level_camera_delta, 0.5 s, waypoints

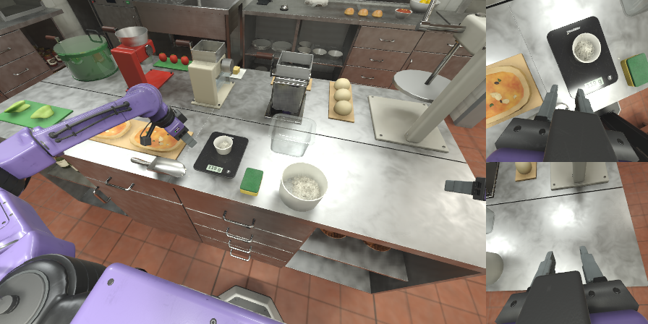R 556 423 254, 12 79 60, 98 0 -20, 50. L -192 490 491, 31 92 23, 66 -3 -75, 36. Camera 611, 0 78 62, 100 0 0

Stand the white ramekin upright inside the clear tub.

R500500500 L609504529511435498500
